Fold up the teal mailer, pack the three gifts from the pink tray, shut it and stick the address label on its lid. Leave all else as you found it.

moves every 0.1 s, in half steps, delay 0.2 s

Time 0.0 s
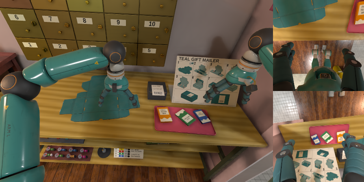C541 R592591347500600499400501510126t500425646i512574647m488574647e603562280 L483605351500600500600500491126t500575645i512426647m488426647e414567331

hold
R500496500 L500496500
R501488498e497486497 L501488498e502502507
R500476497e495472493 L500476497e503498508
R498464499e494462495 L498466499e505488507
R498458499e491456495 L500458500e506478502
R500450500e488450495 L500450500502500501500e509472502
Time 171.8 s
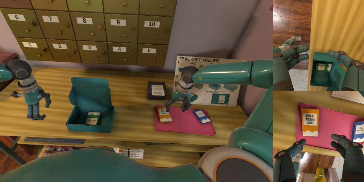C541 R560635372499600507598500519067t500457646i512541647m488542647e598541313 L397626356500600500495500600045t500532630i512469630m488469630e352545301

R619508531496494499500
R616508528496494499500
R594506523496494499500e493514515
R567504518496494499500e490514518
R534500513
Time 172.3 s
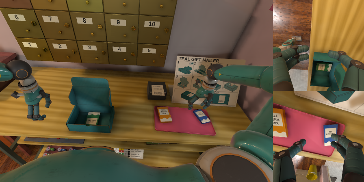C541 R593637379499600502597500525067t500457646i512541647m488542647e601547311 L397627356500600500495500600045t500532630i512469630m488469630e352545301

R510500503
hold
hold
R497512500
R496528499
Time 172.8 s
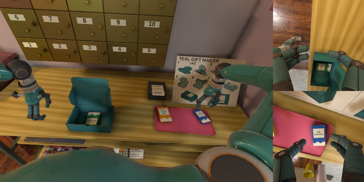C541 R602638382500600500596501527067t500457646i512541647m488542647e600549314 L397627356500600500495500600045t500532630i512469630m488469630e352545301

R494544498
R494554498
R496554499
R498546499
R498534499
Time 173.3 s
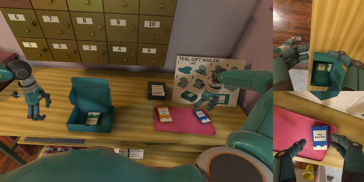C541 R601647381500600500596500527067t500457646i512541647m488542647e599553316 L397627356500600500495500600045t500532630i512469630m488469630e352545301

R500524500
R500516500
R500510500
R500506500
Ri500501500
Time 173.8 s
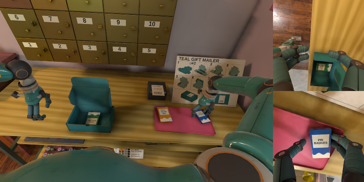C541 R601655381500600500596500527067t500457646i512541647m488542647e598558318 L397627356500600500495500600045t500532630i512469630m488469630e352545301

hold
hold
R503504500t500505500i500495500m500495500
R504502501
R504500501t500505500i500495500m500495500
R503498500t500505500i500495500m500495500
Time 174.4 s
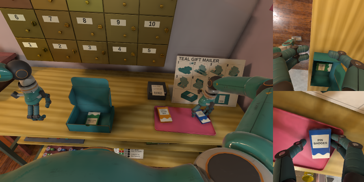C541 R601656381501600500596499527063t500459646i512540647m488540646e598558318 L397627356500600500495500600045t500532630i512469630m488469630e352545301

Rt500505500i500495500m500495500
Rt500505500i500495500m500495500
Rt500501500i500495500m500495500
Rt500503500i500498500m500498500
Rt500508498i500496499m500496499
Rt500513498i500493499m500493499
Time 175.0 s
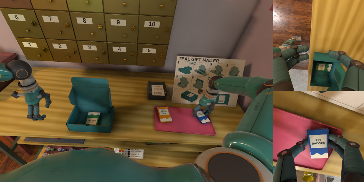C541 R602655381500600500596500527052t500464646i512533647m488534647e598558318 L397627356500600500495500600045t500532630i512469630m488469630e352545301

Rt500512497
Rt500512497i500491498m500491498
R500498500i500490498
R500488500t500511498m500490498
R497478500
R490466497500502500500
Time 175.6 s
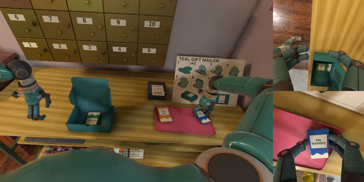C541 R602655381500600500596500527050t500466645i512533647m488534646e598558318 L397627356500600500495500600045t500532630i512469630m488469630e352545301

R475456492503502500500
R440460480506504500500e511454481
R405470469507506501500
R388476465507506501500
R385478465506506502500
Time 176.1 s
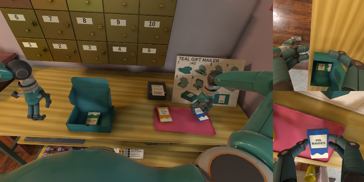C541 R592646378500600503597499525050t500466645i512533646m488534646e600550314 L397627356500600500495500600045t500532630i512469630m488469630e352545301

R387478466506506502500
R387480466507506501500e487476510
R384480466507508501500
R385482465509508502500
R386488461506506502500
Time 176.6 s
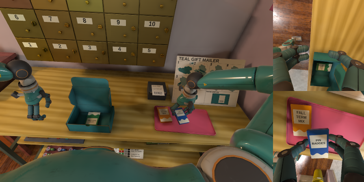C541 R561639369500599511598498520050t500466645i512533646m488534646e600542312 L397626356500600500495500600045t500532630i512469630m488469630e352545301

R387482463507506501500e459490541
R385482462509508502500e448490548
R386486461509508502500e444492550
R387484463507508504500
R387488463506508502500
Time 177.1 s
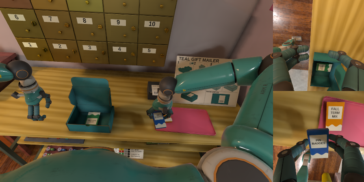C541 R529635359499598518599498513050t500466645i512533646m488534646e590540322 L397627356500600500495500600045t500532630i512469630m488469630e352546301

R385490465507506501500
R384490469507506501500e393502554
R382490475509508502500e382498546
R382490484509508502500
R379492494509506502500
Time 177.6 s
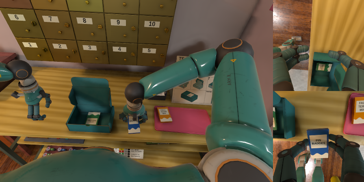C541 R497632350500597525600499507050t500466645i512533646m488534646e567540337 L397627356499600500495500600045t500532630i512469630m488469630e352545301

R380496505507506501500
R382496520507506501500
R388498536507506504500e393512498
R393500554507506504500e406516493
R406502564507504501500
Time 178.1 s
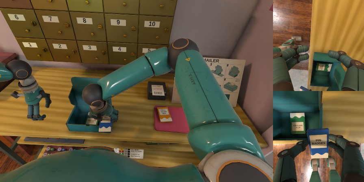C541 R465630352501595532600499500050t500466645i512533646m488534646e534543343 L397627356499600500495500600045t500532630i512469630m488469630e352545301

R426502558506502502500
R451502542504502501500
R475500523
R492500509
hold
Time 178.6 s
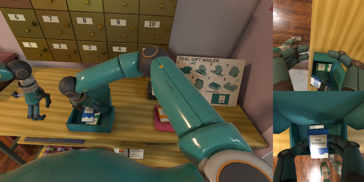C541 R444631366502593537600500496050t500466645i512533646m488534646e513548341 L397627356500600500495500600045t500532630i512469630m488469630e352545301

hold
hold
hold
R501500498
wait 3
R501508508
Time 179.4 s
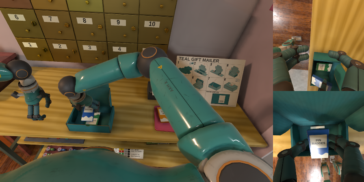C541 R444631366501593537600500497050t500466645i512533646m488534646e513549341 L397627356500600500495500600045t500532630i512469630m488469630e352545301

R501518517
R501534517
R501544514
R501552508
R500552503
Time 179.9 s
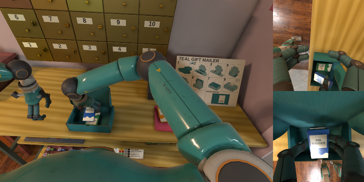C541 R445636369501593537600500497050t500466645i512533646m488534646e512552341 L397627356500600500495500600045t500532630i512469630m488469630e352545301

R500542500497500500500
R499528502
R500522500497500500500
R500520500497500500500
R500522500497500500500
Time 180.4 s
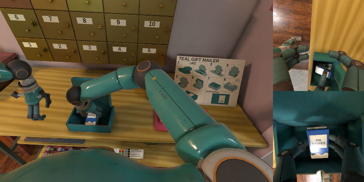C541 R444648370501593536600500497050t500466645i512533646m488534646e511560341 L397627356500600500495500600045t500532630i512469630m488469630e352545301

R500522500497500500500
R500518500497500500500
R500512500497500500500
R500508500
hold
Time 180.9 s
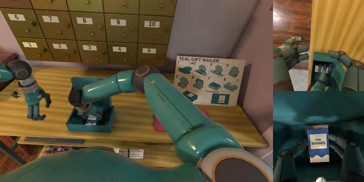C541 R445653370501594533600500497050t500466645i512533646m488533646e510564340 L397627356500600500495500600045t500532630i512469630m488469630e352545301

hold
R500500500t500506499i500495499m500496500
Rt500501500i500499500m500499500
Rt500498500i500502500m500501500
Rt500497500i500503500m500503500
R500498500t500497500i500504500m500504500
R500492500t500493500i500507500m500508500
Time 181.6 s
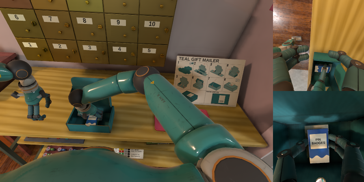C541 R445653370501595532600500497053t500464646i512534647m488534646e510565340 L397627356500600500495500600045t500532630i512469630m488469630e352545301

R500480500503500500500t500494500m500506500
R500468500506500500500
R500460500506500500500
R500458497506502500500
R499452492
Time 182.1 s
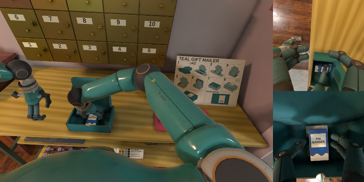C541 R445649370501594535600500497067t500457646i512541647m488541646e510562341 L397627356500600500495500600045t500532630i512469630m488469630e352545301

R499446489503500500500
R500450487
R500462487
R501478493
hold
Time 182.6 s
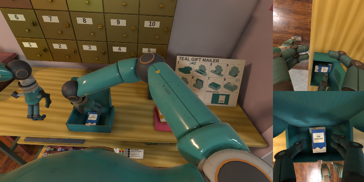C541 R444636368501593538600500496067t500457646i512542647m488542646e512553341 L397627356500600500495500600045t500532630i512469630m488469630e352545301

hold
hold
R518496482497500500500t500493500i500507500m500507500e516484503
R541494461494498500500
R572490446492498501500
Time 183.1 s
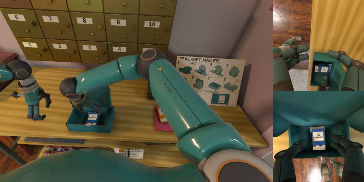C541 R445633366502593537600500496068t500457646i512542647m488542646e513551341 L397627356500600500495500600045t500532630i512469630m488469630e352545301

R599490443489498501500t500498500
R618492461487498500500
R626498482486500498500
R628502501486500498500e624484490
R628504517486498498500e623486479
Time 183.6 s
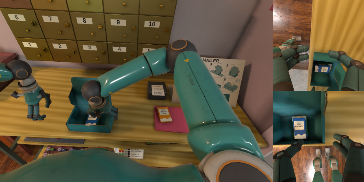C541 R469631354500596529600500498081t500450646i512548647m488548646e533544344 L397627356500600500495500600045t500532630i512469630m488469630e352545301

R626508529486498498500e620496471
R622510539487498500500e612502464
R620514545487498500500e596504461
R619514549487498500500e581506461
R617514551487498500500e569508462
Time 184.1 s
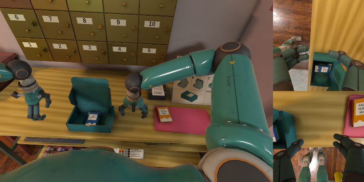C541 R504633360500599517600500499081t500450646i512548647m488548646e566542337 L397627356500600500495500600045t500532630i512469630m488469630e352545301

R619516549487498500500e560512464
R617512551487498500500e547512469
R613512549487498500500e538516474
R592512540490498499500e524516484
R566506528494498500500e513508490
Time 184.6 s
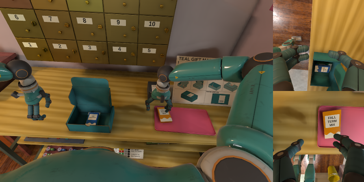C541 R536637374500600504600500501081t500450646i512548647m488548646e585544327 L397627356500600500495500600045t500532630i512469630m488469630e352545301

R534504513e505504497
R510500503498500499500
R500500500
hold
hold
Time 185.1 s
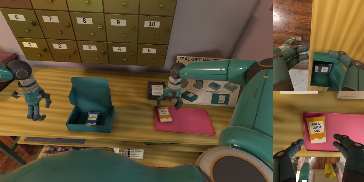C541 R548638378500600500600500501081t500450646i512548647m488548646e589547325 L397627356500600500495500600045t500532630i512469630m488469630e352546301

hold
R497514500500498500500t500504500i500498500m500497501
R496528499500494500500t500507500i500495500m500494501
R495544496500492500500t500503500i500498500m500498500
R497554497500492500500t500499500
R497554497500494500500i500501500m500502500
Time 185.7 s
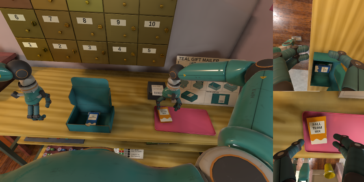C541 R548641378500600500600500504075t500454646i512547647m488546647e588549326 L397627356500600500495500600045t500532630i512469630m488469630e352546301

R498546499
R500532500
R501524498
R500516500
R500512500
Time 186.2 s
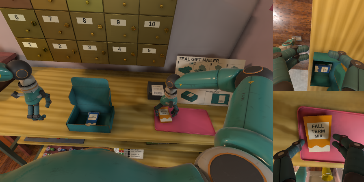C541 R547654378500600499600500508076t500453646i512546647m488546647e586555328 L397627356500600500495500600045t500532630i512469630m488469630e352546301

hold
hold
R500502500t500504500i500496500m500496500
R498500499t500505500i500495500m500495500
Ri500495500
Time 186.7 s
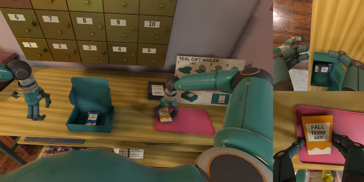C541 R547656378500600500600500508076t500453646i512546647m488547647e586557329 L397627356500600500495500600045t500532630i512469630m488469630e352546301

Rt500504500i500495500m500495500
Rt500504500i500495500m500495500
Rt500505500i500495500m500495500
Rt500499500i500501500m500495500
R500500500t500504500i500497500m500497500
Rt500508499i500494500m500495500
